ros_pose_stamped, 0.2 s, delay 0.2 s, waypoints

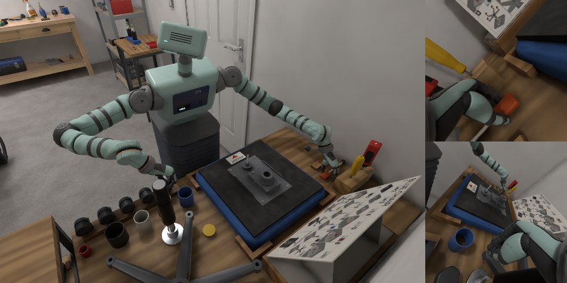R 478 -259 191, 0 0 -100, 43 90 0, 0, tips 10 36 103, 18 41 105, 3 42 105. L 659 449 20, -1 0 -100, -100 -9 0, 28, tips 12 -19 107, 18 -59 106, 3 -58 110. Base. Camera 1046 -361 839, -68 36 -64, 49 87 -3
right_pose: {position: {x: 0.4783, y: -0.2585, z: 0.1908}, orientation: {x: -0.222, y: -0.975, z: 0.000, w: 0.001}}
right_gripper: {position: 0.0000}
right_thumb: {thumb_x: 0.0100, thumb_y: 0.0358, thumb_z: 0.1028}
right_index: {index_x: 0.0180, index_y: 0.0412, index_z: 0.1050}
right_middle: {middle_x: 0.0029, middle_y: 0.0420, middle_z: 0.1051}
left_pose: {position: {x: 0.6594, y: 0.4494, z: 0.0202}, orientation: {x: 0.739, y: -0.673, z: -0.002, w: 0.001}}
left_gripper: {position: 0.0278}
left_thumb: {thumb_x: 0.0124, thumb_y: -0.0186, thumb_z: 0.1068}
left_index: {index_x: 0.0177, index_y: -0.0594, index_z: 0.1058}
left_middle: {middle_x: 0.0027, middle_y: -0.0585, middle_z: 0.1097}
base: {forward: 0.0000, left: 0.0000, turn_left: 0.000}

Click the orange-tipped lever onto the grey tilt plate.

right_pose: {position: {x: 0.4776, y: -0.2577, z: 0.1917}, orientation: {x: -0.222, y: -0.975, z: -0.001, w: -0.002}}
right_gripper: {position: 0.0002}
right_thumb: {thumb_x: 0.0093, thumb_y: 0.0370, thumb_z: 0.1023}
right_index: {index_x: 0.0181, index_y: 0.0392, index_z: 0.1047}
right_middle: {middle_x: 0.0031, middle_y: 0.0417, middle_z: 0.1042}
left_pose: {position: {x: 0.6497, y: 0.4320, z: 0.0702}, orientation: {x: 0.740, y: -0.672, z: -0.003, w: -0.001}}
left_gripper: {position: 0.0124}
left_thumb: {thumb_x: 0.0112, thumb_y: -0.0301, thumb_z: 0.1044}
left_index: {index_x: 0.0176, index_y: -0.0568, index_z: 0.1053}
left_middle: {middle_x: 0.0031, middle_y: -0.0511, middle_z: 0.1080}
base: {forward: -0.0001, left: 0.0002, turn_left: 0.000}
